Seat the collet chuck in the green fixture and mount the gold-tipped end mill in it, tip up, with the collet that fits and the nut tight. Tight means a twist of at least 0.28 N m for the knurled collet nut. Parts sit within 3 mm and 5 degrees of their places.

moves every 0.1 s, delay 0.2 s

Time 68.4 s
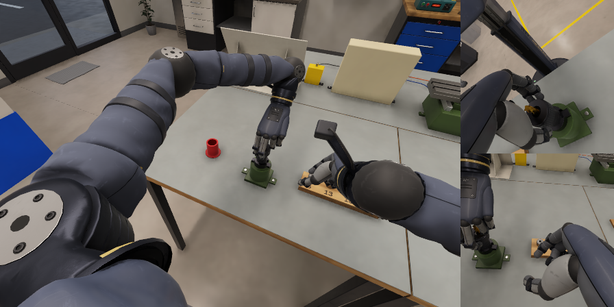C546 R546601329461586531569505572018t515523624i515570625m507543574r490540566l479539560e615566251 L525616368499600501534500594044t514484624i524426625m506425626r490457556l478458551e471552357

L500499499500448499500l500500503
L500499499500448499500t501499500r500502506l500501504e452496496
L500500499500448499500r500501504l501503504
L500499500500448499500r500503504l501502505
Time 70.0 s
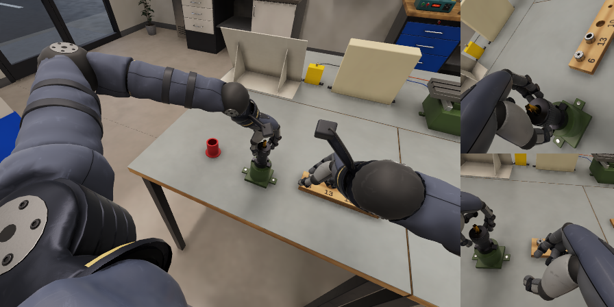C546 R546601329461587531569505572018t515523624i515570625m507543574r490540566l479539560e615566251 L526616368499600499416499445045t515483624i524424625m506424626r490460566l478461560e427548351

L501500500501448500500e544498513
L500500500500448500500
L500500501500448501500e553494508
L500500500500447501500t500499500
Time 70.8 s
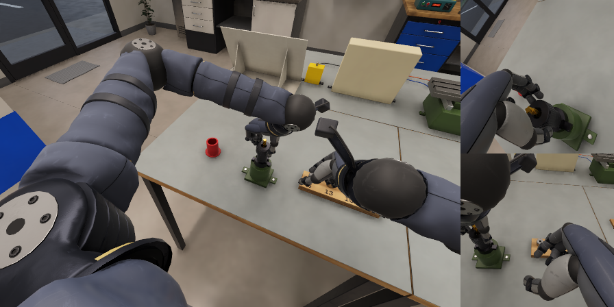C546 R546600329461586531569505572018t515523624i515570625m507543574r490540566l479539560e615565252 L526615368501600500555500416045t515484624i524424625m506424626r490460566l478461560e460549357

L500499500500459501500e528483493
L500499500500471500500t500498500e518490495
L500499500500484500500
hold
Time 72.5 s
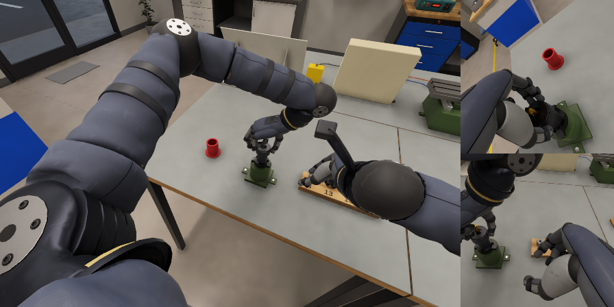C546 R546601329461586531569505572018t515523624i515570625m507543574r490540566l479539560e615566251 L525616368500600500594500467039t516483625i524430626m506428625r490460566l478461560e476540354

L499499499500553500500t499483497i499508499m500508498r500500497e465490501
L499500500499553500500t499481496i499509498m500509497r500500497l500500498
L499500499499553500500r500500497l500500498e450507501
L499500499500553500500l500500498
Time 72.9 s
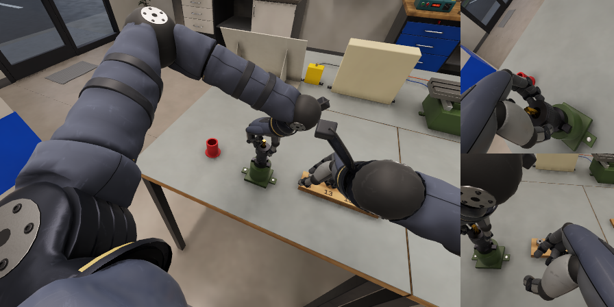C546 R546601329461586531569505572018t515523624i515570625m507543574r490540566l479539560e615566251 L526616368500600500548500412036t517481624i523431625m506430625r490460562l479461556e465535355

L499500499500553500500t498481496r500499497l500499498e443518496
L498500500500553500500
L498500500500552499500
L498500500500546499500r499499499l500499498e465503489
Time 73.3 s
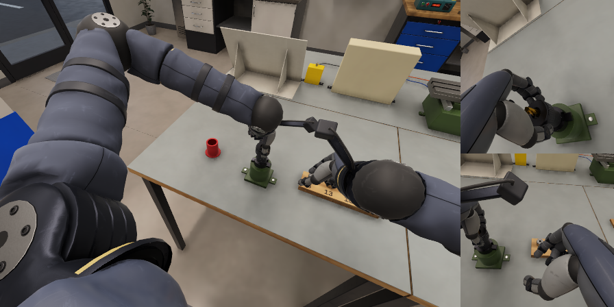C546 R546601329461586531569505572018t515523624i515570625m507543574r490540566l479539560e615566251 L526616368499600500472499404036t517481624i524431625m506430625r491460559l479461553e444540354

L498500500500540499500
L498500501499537500500
L499500501499534500500t498482496r500499499l500499499
L499500502500531499500e497508500
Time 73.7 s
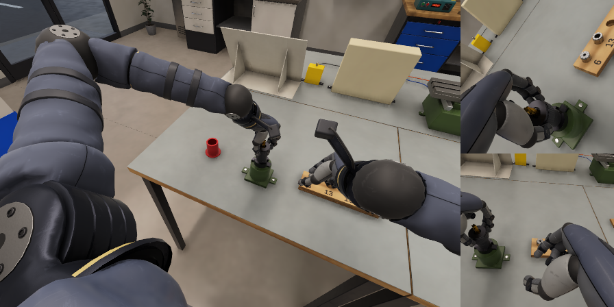C546 R546600329461586531569505572018t515523624i515570625m507543574r490540566l479539560e615565251 L526616367499600500422500438035t517480624i524431625m506429625r490459557l478459552e430542351

L499500502500530499500e498519502
L499500502499532500500e499524503
L499500502499535500500e506525505
L499500502499537500500
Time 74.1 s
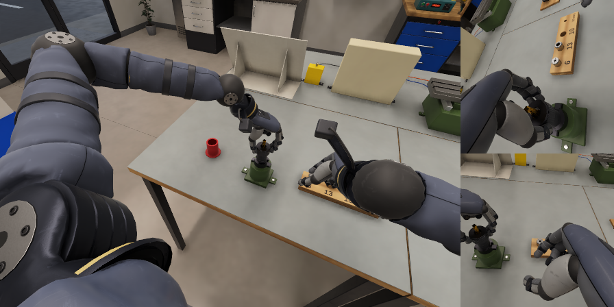C546 R546600329461586532569505572018t515523624i515570625m507543574r490540566l479539560e615565252 L526616367500600501402500483036t517480624i524431625m506429625r490458556l478458551e427545350

L499500502499543500500
L499500502499549500500
L500500502499552500500
L500500502500553500500
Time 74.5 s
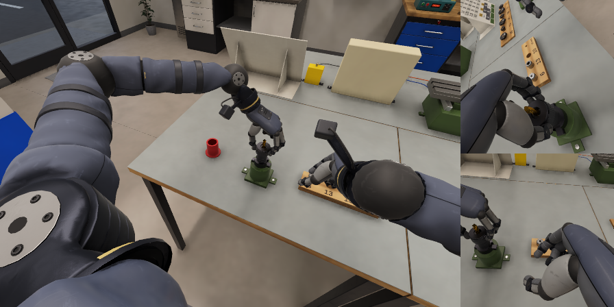C546 R546601329461586532569505572018t515523624i515570625m507543574r490540566l479539560e615566252 L526616367499600501410499543036t517480624i524430625m506429625r490458556l478458551e433554353

L500500502500553500500
L500500501500553501500t497482496r500499500e552498505
L500500501500553501500e550493502
L501500502500553501500
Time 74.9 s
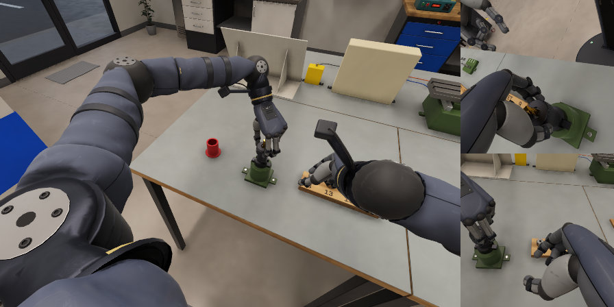C546 R546601329461587531569505572018t515523624i515570625m507543574r490540566l479539560e615566252 L526616367501600501465500594035t516480624i524430625m506429625r490458556l478458551e451558357

L501500501500553501500e541496497
L501499501500553501500
L501499500500545501500e523491496
L501499500500534501500e517488497
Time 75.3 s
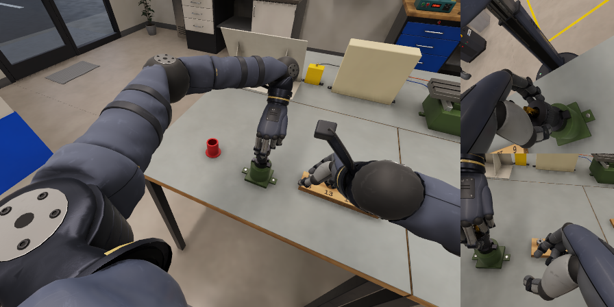C546 R546601329461587531569505572018t515523624i515570625m507543574r490540566l479539560e615566252 L525616368501600500541499591035t515480624i524431625m506429625r490457556l478458551e470555357

L501499499500519501500
L501499499500507501500e505493498
hold
L500499499500500500500
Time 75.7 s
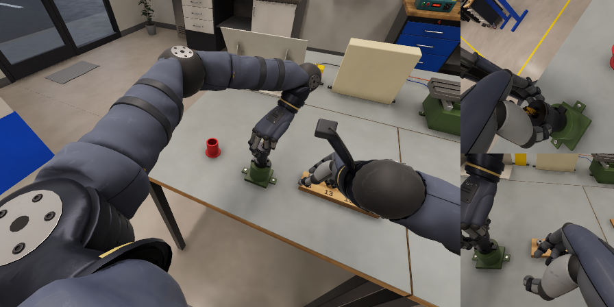C546 R546600329461586531569505572018t515523624i515570625m507543574r490540566l479539560e615565251 L525616368500600500580500560035t515480624i524431625m506429625r490457556l478458551e477552356

Lt501482496
Lt500485497i499508499m500508498
Lt500494499i500503499m500504499
L500499499500498500500t500501500i500499500m500499500
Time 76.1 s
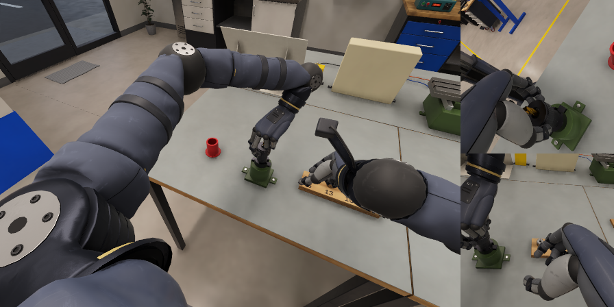C546 R546600329461587531569505572018t515523624i515570625m507543574r490540566l479539560e615565251 L525616368500600500581500559036t515480624i524431625m506429625r490457556l478458551e477550355

L501500499500489500500t500502500i500498500m500498500
L501500499500479500500t500502500i500497500m500497500
L500500499500465500500t500503500i500497500m500497500
L500500500500452500500t500502500e477505504
L500500500500446499500m500499500
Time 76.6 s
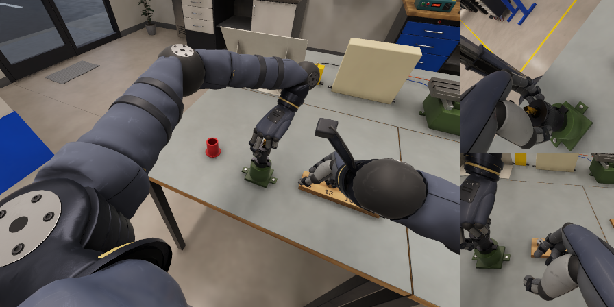C546 R546600329461586531569505572018t515523624i515570625m507543574r490540566l479539560e615565252 L526616368500600500571500571040t515482624i524428625m506426625r490457556l478458551e476551356

L499500500501445499500i500498500r500501502l500501501e458500503
L499500500500444500500t500499500r500502502
L500499500500444499500r500501504e448499498
L500499499500444499500r500501504l500500501
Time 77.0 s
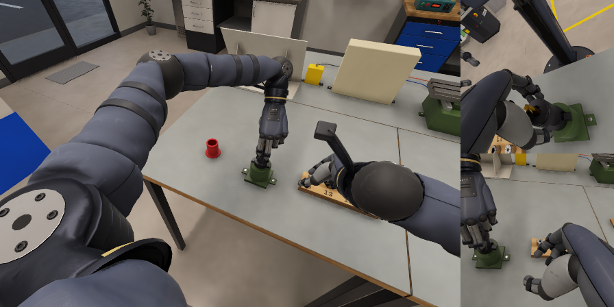C546 R546601329461587531569505572018t515523624i515570625m507543574r490540566l479539560e615566251 L526616367500600501504499600044t515484624i524426625m506424625r490457556l478458551e463553357

L500500499500444499500r500500502l500500501e448494491
L500500500500445499500r500500502l501502503
L500499500501447499500m500499500r500500502l501502505e459487487
L500499499501453499500i499499500r500501503
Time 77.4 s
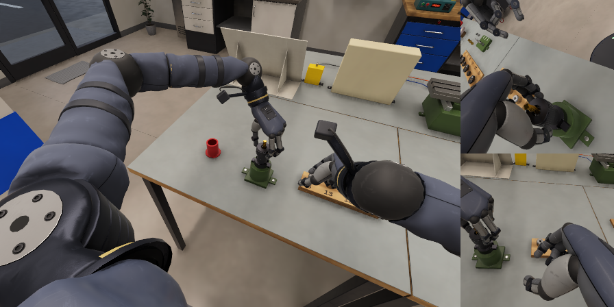C546 R546601329461587531569505572018t515523624i515570625m507543574r490540566l479539560e615566251 L526617368499600500429499570044t515483624i524425625m506424625r490459561l478459552e442553355

L501499499501462499500r500500502l500500503e483484492
L501500500500467499500r500500502
L500500500500468499500r500500502l501500502
L500500499500469500500l501500502e494496497
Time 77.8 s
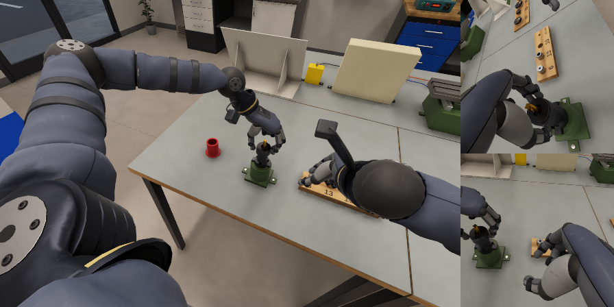C546 R546601329461586531569505572018t515523624i515570625m507543574r490540566l479539560e615565251 L526616368499600500400499509045t515483624i523424625m506423625r490460563l478461557e429547351

L500499499500469500500e495507499
L500500500500469500500r500500501l500500501e497514501
L500500501500465500500e505519504
L501500501500457500500e513518507
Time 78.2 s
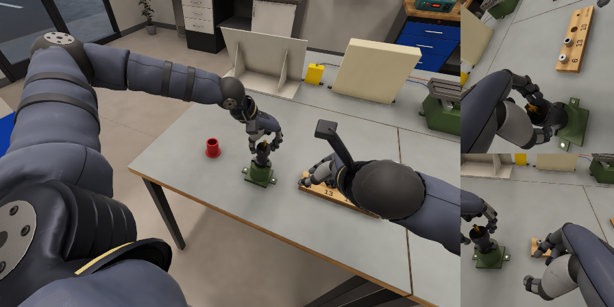C546 R546601329461586531569505572018t515523624i515570625m507543574r490540566l479539560e615565251 L526616367499600500407499464045t515483624i523424625m506423625r490460565l479461559e427545350

L501500501501451500500
L501499501501448500500
L501498500501445500500
L500500500500444501500e555496512
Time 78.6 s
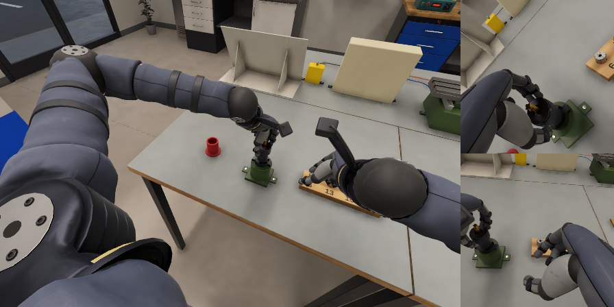C546 R546599329461587531569505572018t515523624i515570625m507543574r490540566l479539560e615565252 L526615368500600499444499417045t515483624i523424625m506423625r490460566l479461560e433550353

L500501500500444501500t501499500e556496508
L500501500500444501500e552498504
R500501500500500500500 L500502499499444502500t501498500e549492500
L500499500499444501500e549475495
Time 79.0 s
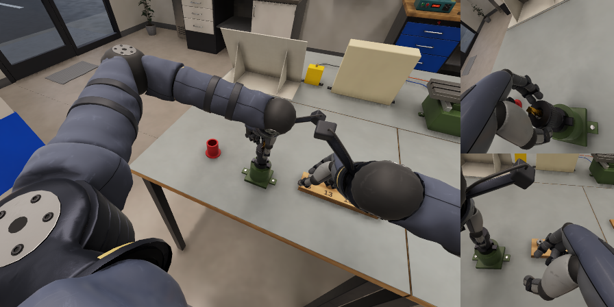C546 R546601329461587531569505572018t515523624i515570625m507543574r490540566l479539560e615566251 L526616368501600500511500401046t514484625i523424625m506423625r490460566l479461560e453552357

L499499500500448501500t501498500e542470492
R500500499 L499498499500459501500e530481493
L500498499500472501500
L499499500499486500500t500498499e508496498
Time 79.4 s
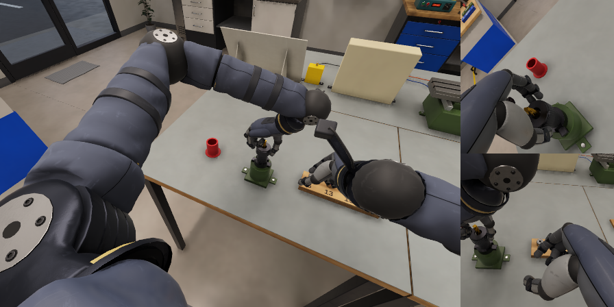C546 R546600329461587532569505572018t515523624i515570625m507543574r490540566l479539560e615565251 L525616368501600500585500447045t515484625i523424625m506423625r490460566l479461560e472543356

L499501501499496500500t500499500
hold
hold
Lt500499500i501505500m500505500
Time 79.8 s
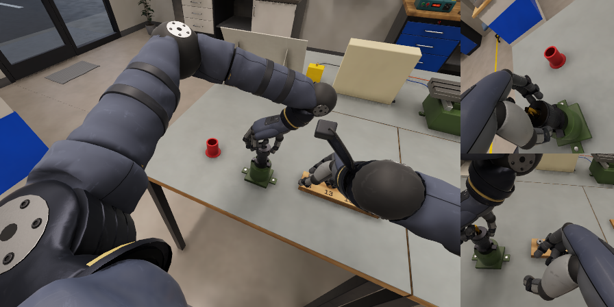C546 R546601329461587532569505572018t515523624i515570625m507543574r490540566l479539560e615565251 L526616368500600500596500471045t515483624i523424625m506423625r490460566l479461560e476541354

L500500500500501500500t500500499
L500500500500502500500t500500499m500505500
L499500500500502500500t501500500i500505500m500505500
L499499500500502500500t500500501i500505500m500505500
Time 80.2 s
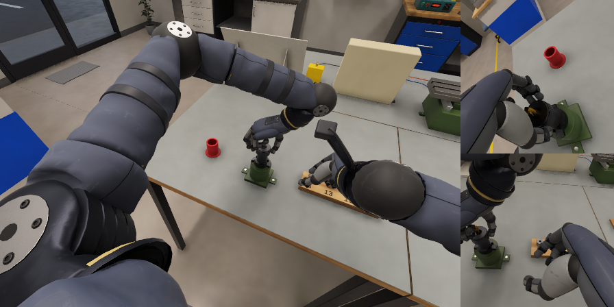C546 R546601329461587532569505572018t515523624i515570625m507543574r490540566l479539560e615565251 L526616368500600500595500470042t515483624i524427625m506427625r490460566l479461560e476541355

L500499500500503500500m500502500
L501500500500506500500m500499500
L501500499500512500500t500491499i499503500m500504499r500500499l500500499
L501500500500528500500t501483497i499506498m500508497r500500497l500500498
